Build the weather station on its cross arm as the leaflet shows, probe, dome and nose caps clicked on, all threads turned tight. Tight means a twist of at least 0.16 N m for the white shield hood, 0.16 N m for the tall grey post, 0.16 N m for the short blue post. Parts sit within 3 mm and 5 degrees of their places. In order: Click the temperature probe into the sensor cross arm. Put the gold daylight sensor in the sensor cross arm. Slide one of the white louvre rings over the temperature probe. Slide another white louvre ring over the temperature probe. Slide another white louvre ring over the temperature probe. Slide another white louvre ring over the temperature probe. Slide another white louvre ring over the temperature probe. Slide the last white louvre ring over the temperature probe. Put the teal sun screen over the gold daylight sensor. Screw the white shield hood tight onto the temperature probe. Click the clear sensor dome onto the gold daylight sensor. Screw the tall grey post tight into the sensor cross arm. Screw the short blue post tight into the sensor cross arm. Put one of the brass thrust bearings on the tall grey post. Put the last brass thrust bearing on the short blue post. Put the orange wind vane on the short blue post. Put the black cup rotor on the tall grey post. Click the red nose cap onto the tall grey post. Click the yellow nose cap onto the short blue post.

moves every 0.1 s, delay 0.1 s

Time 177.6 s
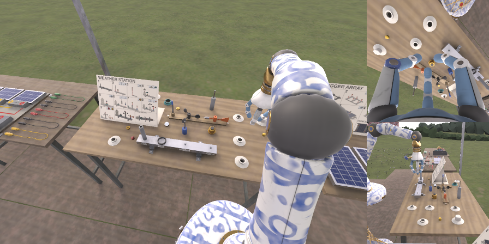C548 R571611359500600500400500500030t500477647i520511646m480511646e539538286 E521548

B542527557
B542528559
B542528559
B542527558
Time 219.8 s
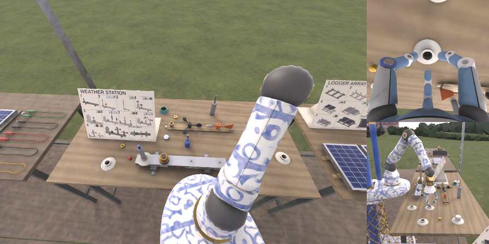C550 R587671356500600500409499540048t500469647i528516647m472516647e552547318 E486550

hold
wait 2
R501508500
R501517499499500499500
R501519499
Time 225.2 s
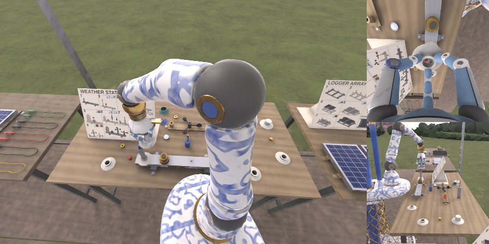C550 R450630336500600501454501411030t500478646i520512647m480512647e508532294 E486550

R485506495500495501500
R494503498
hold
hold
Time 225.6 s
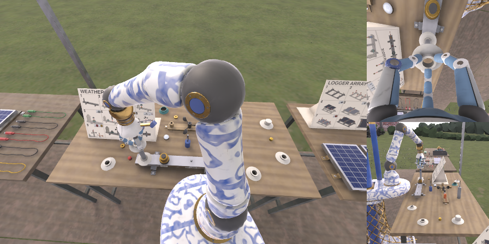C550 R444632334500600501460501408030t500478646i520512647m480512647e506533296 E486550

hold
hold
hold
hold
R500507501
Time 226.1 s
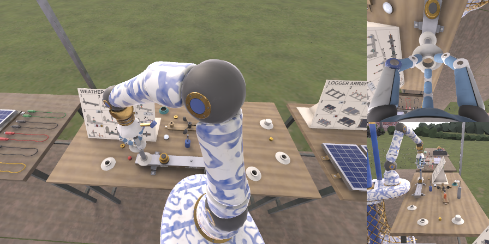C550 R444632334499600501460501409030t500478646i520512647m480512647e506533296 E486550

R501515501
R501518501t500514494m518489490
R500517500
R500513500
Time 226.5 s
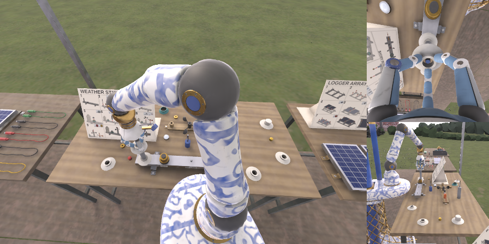C550 R444639335500600501460500409030t500478647i520512647m480512646e504535299 E486550

R500510500
R501513500
R500518500
R500523500
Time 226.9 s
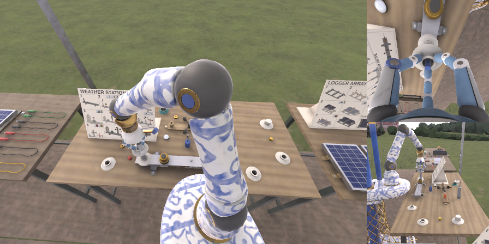C550 R444645335500600501460500409030t500478647i520512647m480512646e502536302 E486550

R500526500
R501527499
R501526499500500500500
R500520500
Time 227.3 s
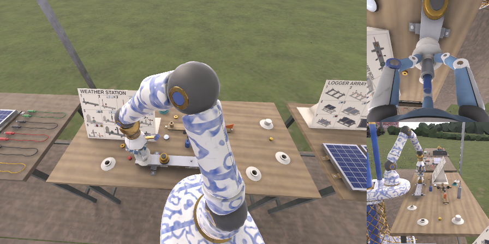C550 R444657335500600501460500408030t500478647i520512647m480512646e498540307 E486550

R500514500
R501507499
hold
hold
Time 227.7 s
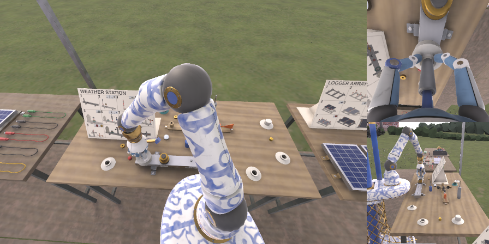C550 R444660335500600501460500409030t500477647i519512646m480511646e497542309 E486550

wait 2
R500500500t500508497i491494496m510494496
Rt500501500i499500500m501500500
Rt500499500i501500500m499500500
Rt500499500i501501500m499501500
Rt500498499i502501499m499501499
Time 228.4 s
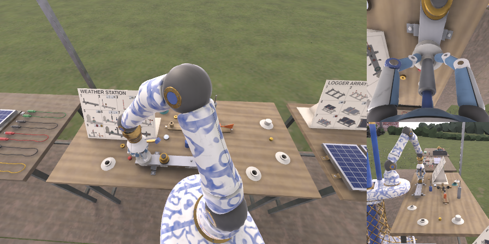C550 R444661335500600501460500409034t500475647i521513647m478512647e497542309 E486550

R500497500t500498499m498501499
R501485500t500493500i506503500m494504500
R501471501m495503500
R503458501500501500500
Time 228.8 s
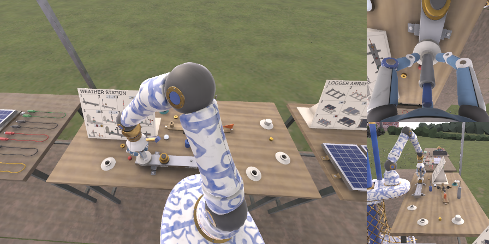C550 R445654335500600501460501409045t500470647i526515647m473515647e500539306 E486550

R506450502500502500500
R511447504499503500500
R517448506499505500500
R525452508500507499500
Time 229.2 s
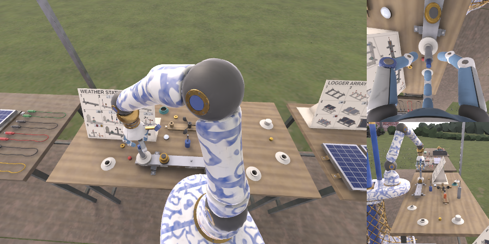C550 R449632336499600501455500411048t500468647i527516647m472516646e509532295 E486550

R532457510500509499500
R540465512499512500500
R546474514499514500500
R550483515499515499500
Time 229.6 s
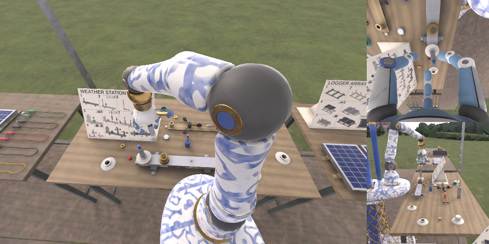C550 R466617341499600501441500420048t500468647i527516647m472516646e517529283 E486550

R552491514500515499500
R554498513500516499500
R554503513500516499500
R554508513500516499500
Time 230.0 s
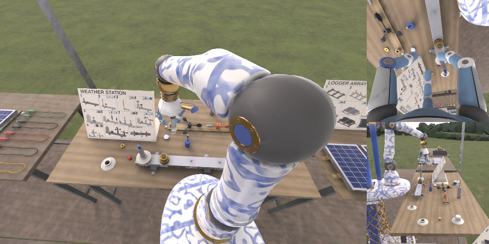C550 R489615347499600500423499436048t500468647i527516647m472516646e521528277 E486550

R554511511499516499500
R553513509500516499500
R553515508500515498500
R553517507500515498500
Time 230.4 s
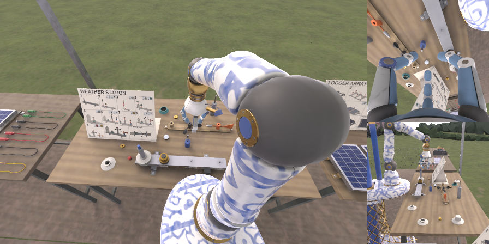C550 R512621351499600500410499456048t500468647i527516647m472516646e523528278 E486550

R552518507500515499500
R551519505500515499500
R551521503500515499500
R551522502500515499500
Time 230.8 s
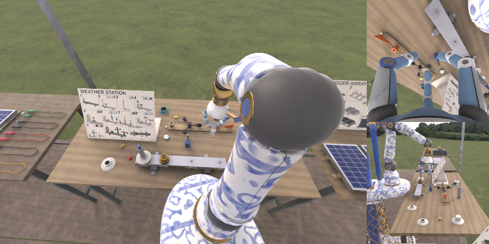C550 R534629354499600499403499477048t500468647i527516647m472516646e526528284 E486550

R551522501500515499500
R551522500501515499500
R550522499501514498500
R550523498500514498500
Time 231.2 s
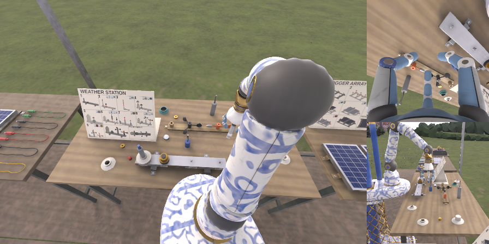C550 R557639354499600500400499499048t500468647i527516647m472516646e531531293 E486550

R550523497500514499500
R550523496500515499500
R550523495500515499500
R549524494501514499500
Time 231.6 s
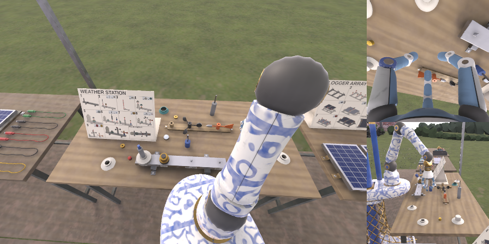C550 R578649352499600499402500522048t500468647i527516647m472516646e541536303 E486550

R550524493501514499500
R549523492500514499500e525518521
R549522492500515499500
R549522491500515499500
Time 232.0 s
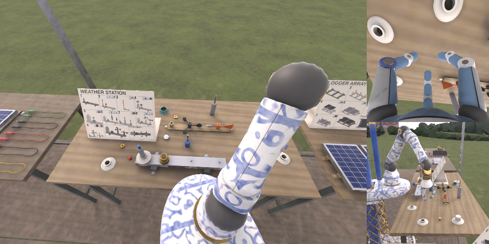C550 R600659349500600499409500542048t500468647i527516647m472516646e552544312 E486550

R550521490500514499500
R550520490501514499500
R549519491501514499500
R542515492500513499500
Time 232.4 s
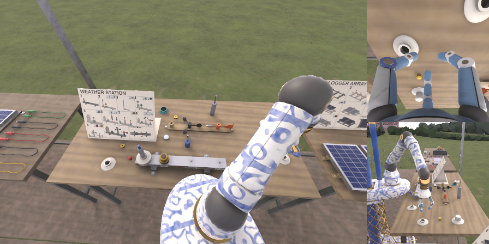C550 R622668345500600500421500561048t500468647i527516647m472516646e567555316 E486550

R532510493500510499500
R520506496501506499500
R511503498501503499500
R505501500
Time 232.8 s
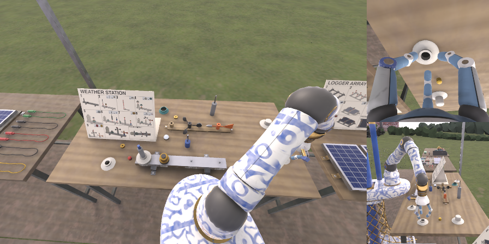C550 R632671343500600500427500569048t500468647i527516647m472516646e573561317 E486550

hold
R500499500500500500500
hold
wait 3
R500505500
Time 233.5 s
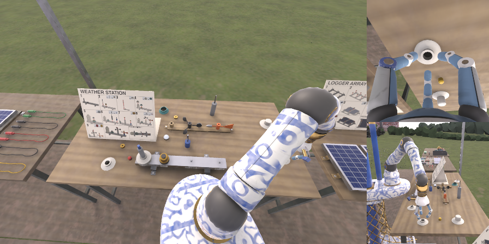C550 R633671343500600500428500569048t500468647i527516647m472516646e573561317 E486550

R500511500
R500515500
R499516500
R500513501
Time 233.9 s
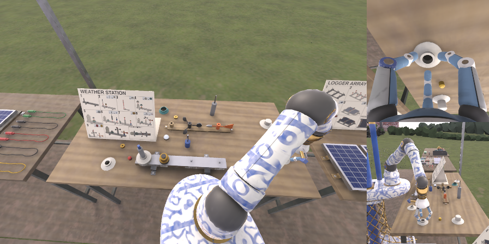C550 R633677343500600500428500569048t500468647i527516647m472516646e575564318 E486550

R500509500
R500505500
hold
hold
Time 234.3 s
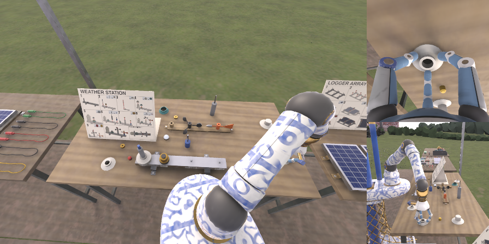C550 R633679343500600500428500569048t500468647i527516647m472516646e576565318 E486550

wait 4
Rt500506500i496497500m504498500
hold
Rt500506500i495497500m504498500
Rt500506500i495497500m504498500
Rt500506500i495497500m504498500
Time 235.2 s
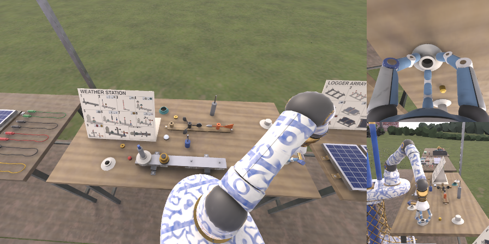C550 R633679343500600500428500569038t500474647i523513647m476514646e576565318 E486550

Rt500501499i495497499m504498500
Ri495497500m504498500
Ri498499500m499500500
Rt500509497i493497497m506497497
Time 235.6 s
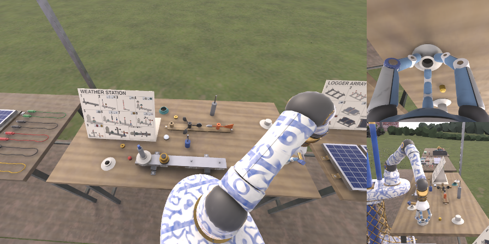C550 R633679343500600500428500569033t500475647i520511647m478512647e576565318 E486550

Rt500514496i487493494m513493494
R500501500t500517494i483490491m519490491
Ri483490491
R498494500m517489492
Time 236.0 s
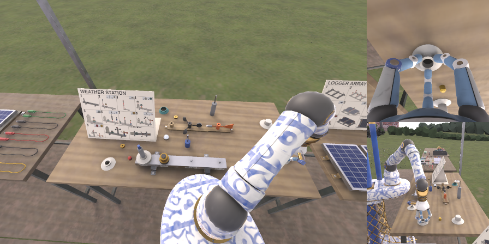C550 R633679343500600500428500569029t500478646i519511646m479513646e576565318 E486550

R496481501500499500500e490489499
R487469503500496500500i483489491
R474463506500493500500
R463463508500489500500
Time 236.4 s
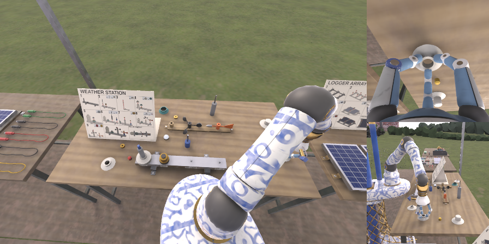C550 R627667344500600500424500565029t500478646i519511646m479513646e568556316 E486550

R456468509499487500500
R452473510499486501500
R450477511500486501500
R449479510500485501500
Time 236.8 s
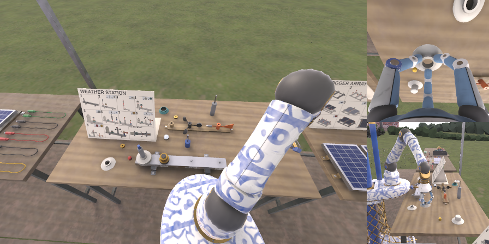C550 R606655348501600501412500548029t500478646i519511646m479513646e554544310 E486550

R448481509499485501500
R447483509499485501500
R447484509500484501500
R447485508500484501500
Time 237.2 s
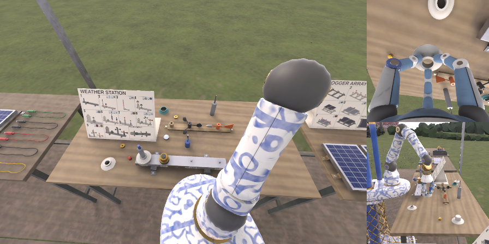C550 R583648352501600500404500526029t500478646i519511646m479513646e542536303 E486550

R446486507499484501500
R446486506499484501500
R446487504500485501500
R446488502500485501500
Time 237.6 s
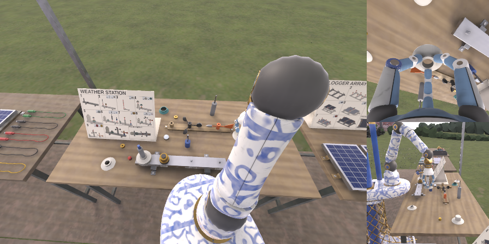C550 R560642354501600500400501503029t500478646i519511646m479513646e532531295 E486550

R445489502500484501500
R445489501500484501500
R445490499500484501500
R446491497500484501500
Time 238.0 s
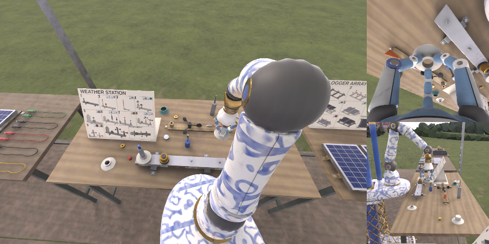C550 R536637354501600500402501479029t500478646i519511646m479513646e526529288 E486550

R445491497500484501500
R445491496499484501500
R445492494499484501500
R445492493500484501500
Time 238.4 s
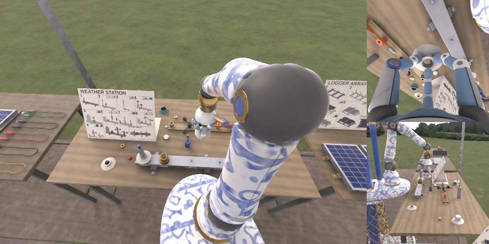C550 R512633351501600500410501456029t500478646i519511646m479513646e523528284 E486550

R445493491500484501500
R446494490500484501500
R446495489499485502500
R446495488499485502500
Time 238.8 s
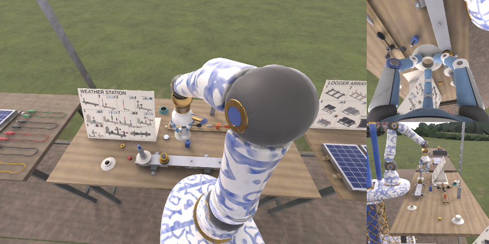C550 R488631347501600500424501435029t500478646i519511646m479513646e519529284 E486550

R446496488500484501500t500514494m517488491
R446497487500484501500
R446497486500484501500
R447499486500484501500
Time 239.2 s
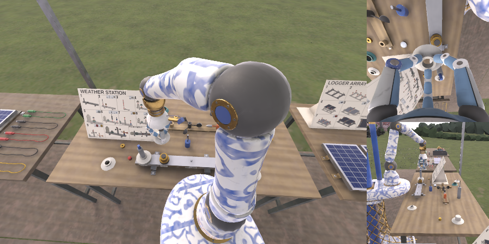C550 R465629341501600500442501419029t500478646i519511646m479512646e514530289 E486550

R448501486500485501500
R456504488499488501500
R469507491499491501500
R483506495500495501500
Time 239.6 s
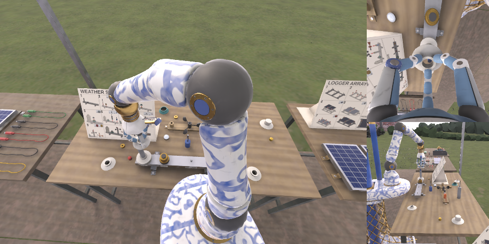C550 R446631335501600500458500409029t500478646i519511646m479512646e507533296 E486550

R494503498
hold
hold
hold
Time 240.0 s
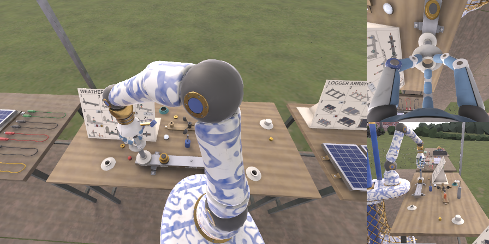C550 R444631335500600500459500409029t500478646i519511646m479512646e506534297 E486550

hold
R500500500
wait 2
R501507500
R501515500
R500518501
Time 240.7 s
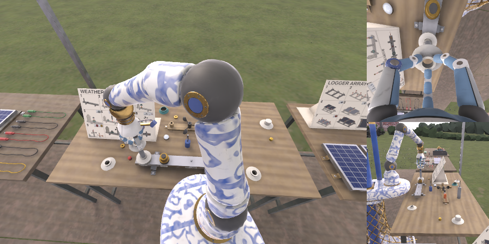C550 R444634335500600500459500409029t500478646i519511646m479512646e505534298 E486550

R500517501
R501513500
R501510499
R500512500
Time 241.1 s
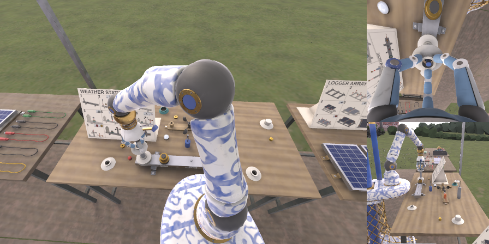C550 R445640335500600500459500409029t500478646i519511646m479512646e503536300 E486550

R500517500
R500522500
R500525500
R500527500i484488490
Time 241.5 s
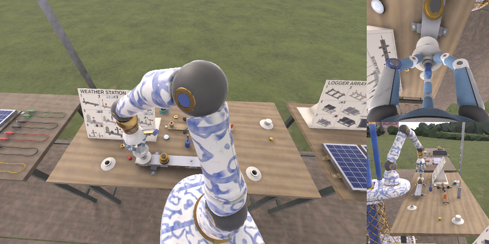C550 R445649335500600500459500409029t500478646i519511646m479512646e500538305 E486550

R500526500
R500520500
R500514500
R500507500
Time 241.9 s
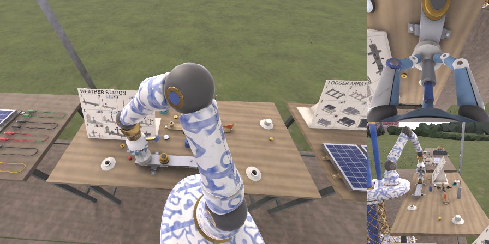C550 R444659335500600500459500409029t500478647i519511646m479512646e497542309 E486550

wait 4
Rt500507497i491494496m509494496
Rt500501500i499500500m501500500
Rt500499500i501500500m499500500
Rt500499500i501501500m499501500
Rt500498500i502501500m498501500
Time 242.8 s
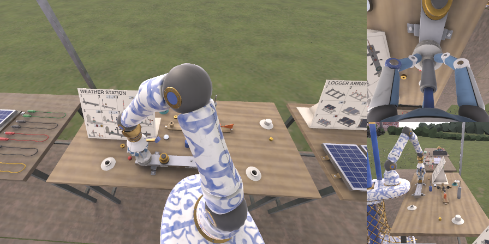C550 R444660335500600500459500409033t500476647i521512646m478514646e497542309 E486550

R500499500t500497500i502501500m498501500
R500488500t500492499i507504500m493504500
R499474500m494503500
R494461500t500496500m497501500
R487457500500501500500
